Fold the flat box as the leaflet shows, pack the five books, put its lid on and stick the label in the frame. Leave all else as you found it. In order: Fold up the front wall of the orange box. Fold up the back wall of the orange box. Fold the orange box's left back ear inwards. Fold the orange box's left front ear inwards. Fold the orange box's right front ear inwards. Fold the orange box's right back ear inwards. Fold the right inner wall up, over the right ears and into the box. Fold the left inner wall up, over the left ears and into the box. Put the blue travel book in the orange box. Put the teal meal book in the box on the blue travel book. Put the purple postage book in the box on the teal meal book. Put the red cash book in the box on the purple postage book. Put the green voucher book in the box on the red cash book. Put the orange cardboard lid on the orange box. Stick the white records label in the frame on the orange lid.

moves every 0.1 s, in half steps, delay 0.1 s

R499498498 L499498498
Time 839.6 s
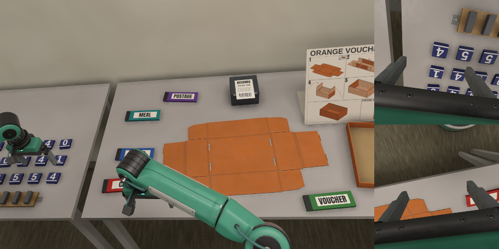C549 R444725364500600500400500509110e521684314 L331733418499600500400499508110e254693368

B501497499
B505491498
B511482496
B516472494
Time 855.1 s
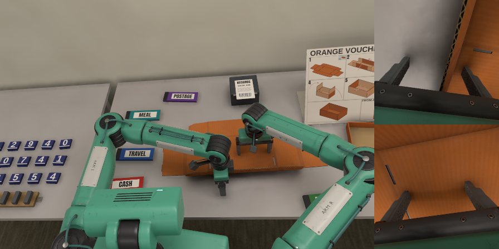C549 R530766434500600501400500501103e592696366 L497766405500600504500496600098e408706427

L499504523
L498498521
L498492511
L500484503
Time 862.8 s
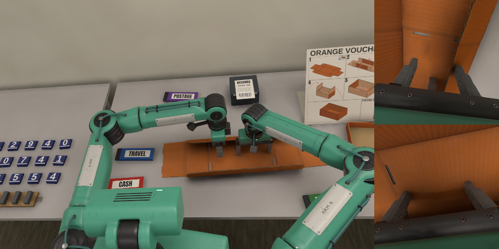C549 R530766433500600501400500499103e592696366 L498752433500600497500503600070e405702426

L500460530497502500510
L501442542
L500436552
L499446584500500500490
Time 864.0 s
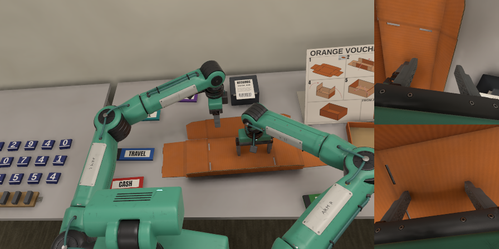C549 R530766433500600501400500499103e592696366 L498736456500600496501504600070e412695424

L430492553504498495480
L411490567504498492500
L414490565504498492490e435502505
L414490565504498492500e434498501
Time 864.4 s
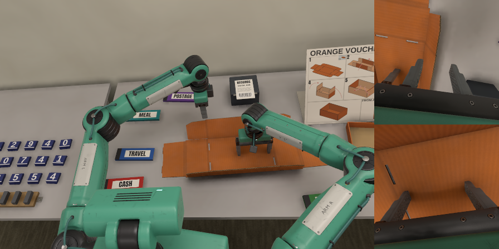C549 R530766433500600501400500499103e592696366 L484734467505600498500502600041e402696426

L422500559504498492500
L451556535
L484606505500500500524
L500590463
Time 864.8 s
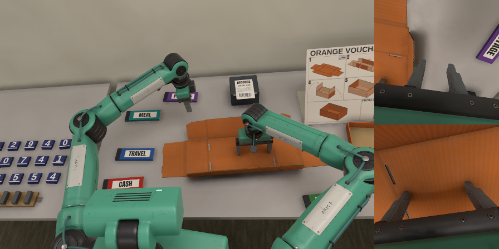C549 R530766433500600501400500499103e592696366 L471741477509600500499500600040e389699426

L503538433500500500540e460514497
L510504429502500499527
L518500440500500500525
L538502460
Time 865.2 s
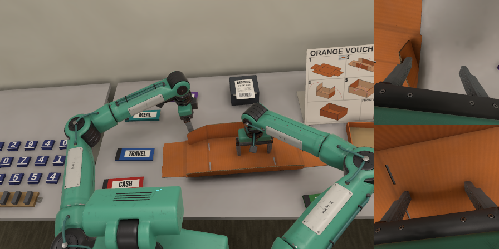C549 R530766433500600501400500499103e592696366 L472749464509600501499499600100e383704426

L557500476
L574500486
L578500495500500500478
L575502498e574496500
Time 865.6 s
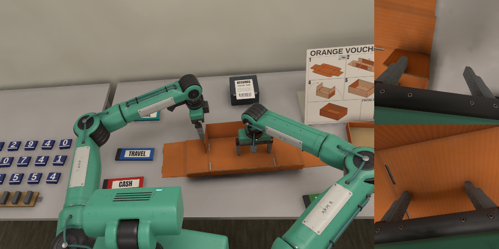C549 R530766433500600501400500499103e592696366 L484749460509600500499500600106e391704427

L566500496500500500460e568494498
L549500496500500500472e549498496
L534500495500500500463e532500497
L518500494
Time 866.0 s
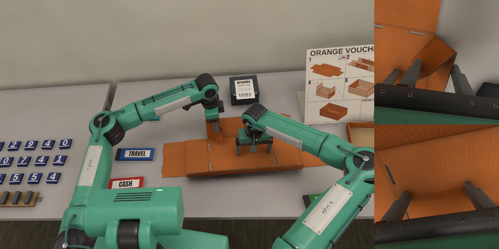C549 R530766433500600501400500499103e592696366 L496749459508600500499500600046e404703427

L510502490500500497477
L503502488
L500502490500500500500
hold
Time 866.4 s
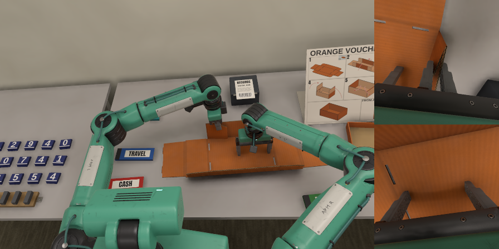C549 R530766433500600501400500499103e592696366 L498749456509600500499500600013e406703427

L499498498500500500527
L496474501
L490446503500500500529
L472416503
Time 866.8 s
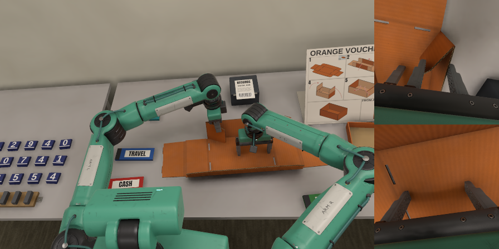C549 R530766433500600501400500499103e592696366 L498746456509600500499500600049e405702426

L454406491e464450494
L451436449e445462496
L460480403500500500496e437488499
L464502383e440500499
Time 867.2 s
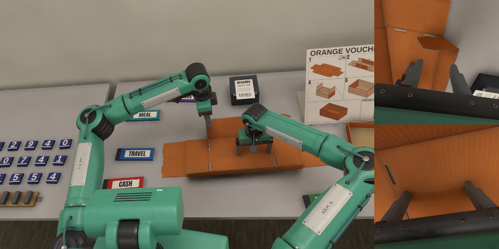C549 R530766433500600501400500499103e592696366 L489731449509600501499499600050e398694426

L464504378e446500497
L464504378e455498496
L464506378496500501496e464494494
L465506377
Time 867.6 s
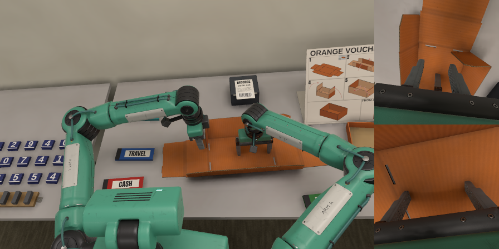C549 R530766433500600501400500499103e592696366 L480732420509600501499499600042e384692425

L465504380
L465504377498500501500
L468504387e494484495
L480504428
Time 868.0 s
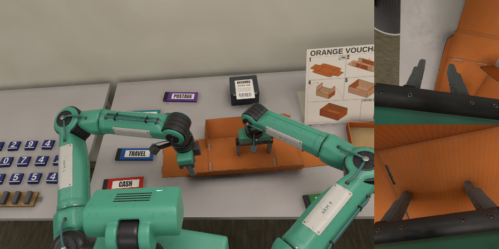C549 R530766433500600501400500499103e592696366 L473732398509600501499499600042e381691424

L493502473498500501497
hold
hold
hold
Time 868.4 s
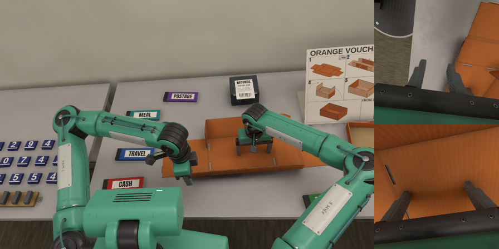C549 R530766433500600501400500499103e592697366 L471733392508600500499500600039e380689423

hold
L501500502
L502510503
L502562503
L501608509499500498525
L499588536
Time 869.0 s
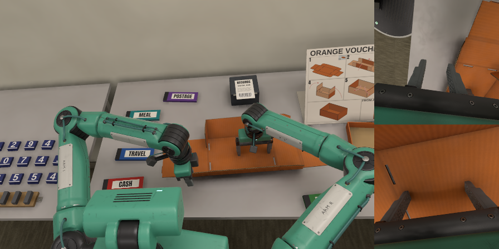C549 R530766433500600501400500499103e592697366 L472741392508600500499500600039e380696425

L498538566500500500540
L504506571501498502526e487508499
L516500560500498500522e503500500
L538500542
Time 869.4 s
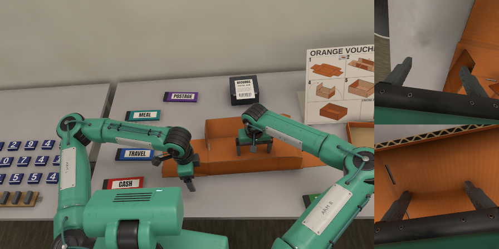C549 R530766433500600501400500499103e592696366 L472750403508600500499500600090e378700425

R501530494497500500503 L557502531
R498532494498498497503 L581502520
L598502513501510494479
L599504510
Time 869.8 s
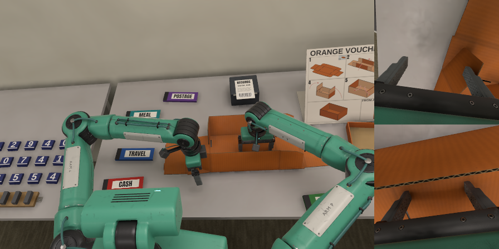C549 R531765434497600502400497501103e593697365 L479749409506600500493500600106e385699426

L592506507500514490460
L572506507500514490473e547506500
L549506506500512493467
L525500511
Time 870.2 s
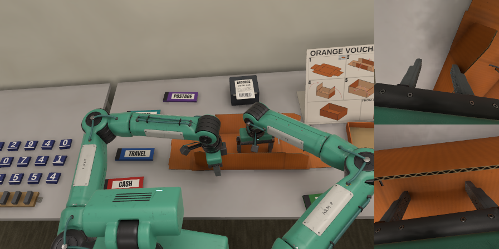C549 R531766434499600501400499500104e592696366 L496749410506600500496500600055e401699426

R496528491497500500500 L513500511499504496479
L504498509
L501498509
L499498506502502499500
